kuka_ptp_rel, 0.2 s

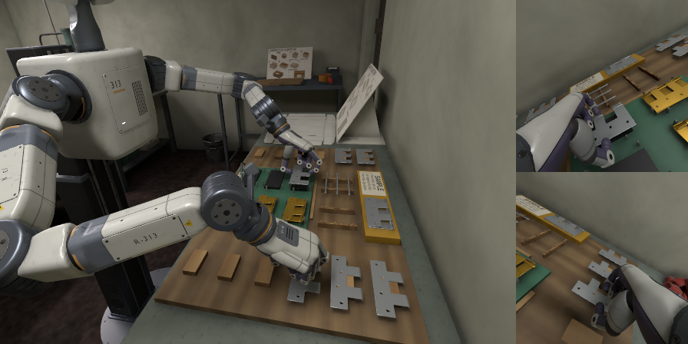R joints 40 50 -35 92 58 -63 26, 626 -298 885, -2 25 -97, 100 5 0, 12, tips 18 28 106, 18 66 107, 6 43 74, -10 41 66, -22 39 60. L joints 72 38 -86 104 40 -59 78, 599 62 894, 5 -26 -96, -100 5 -7, 31, tips 16 -16 108, 16 -79 109, 6 -45 63, -10 -43 56, -22 -41 51. Torso joints 677. Base. Camera 669 -704 1296, -23 86 -45, 97 22 -6

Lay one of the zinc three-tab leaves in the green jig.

R: PTP_REL {A1 -0.04, A2 0.05, A3 0.02, A4 0.07, A5 0.01, A6 0.01, A7 0.02}
R: GRIP(12.4)
L: PTP_REL {A1 -1.22, A2 0.09, A3 -0.14, A4 0.07, A5 -1.98, A6 0.78, A7 0.78}
L: GRIP(15.7)
